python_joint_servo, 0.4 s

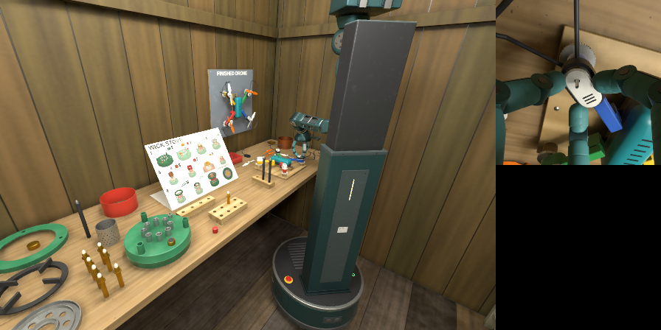R joints -34 -12 103 -40 -94 -88, 302 67 859, 0 0 -100, -50 87 0, 28, tips 0 -21 151, 20 12 148, -19 11 151. Torso joints 822. Base. Camera -951 520 1352, 91 -9 -40, -9 -100 1
arm.servo_j([-0.592, -0.201, 1.805, -0.694, -1.641, -1.539])
arm.gripper.move(0.028)
arm.move_thumb(0.000, -0.021, 0.151)
arm.move_index(0.020, 0.012, 0.148)
arm.move_middle(-0.019, 0.011, 0.151)
torso.move(0.822)
base.move(0.000, 0.000, 0.000)

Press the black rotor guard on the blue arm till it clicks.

arm.servo_j([-0.597, -0.214, 1.826, -0.699, -1.649, -1.538])
arm.gripper.move(0.025)
arm.move_thumb(0.000, -0.023, 0.152)
arm.move_index(0.019, 0.010, 0.151)
arm.move_middle(-0.018, 0.011, 0.151)
torso.move(0.821)
